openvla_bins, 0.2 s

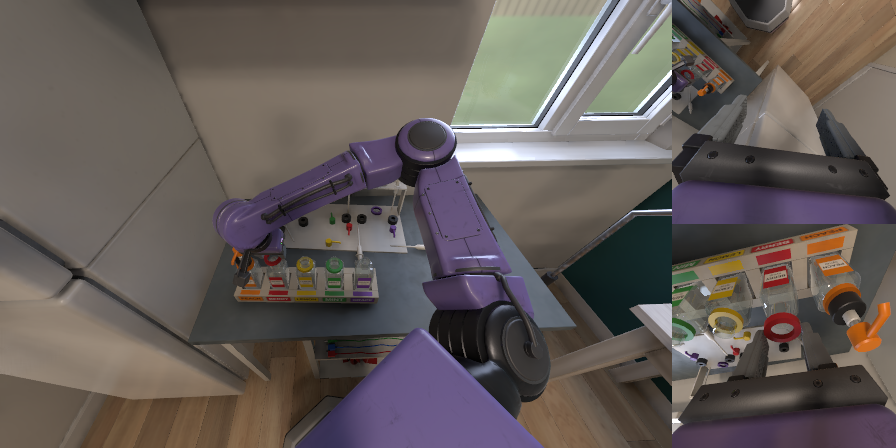R -167 76 589, 0 37 93, -100 -1 0, 45. L -399 64 104, 0 69 72, -79 44 -43, 94. Base. Head -38 46. Camera 653, 0 -69 -72

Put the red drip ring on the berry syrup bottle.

128 137 137 128 128 128 111 128 128 128 128 128 128 255 128 128 128 128 128
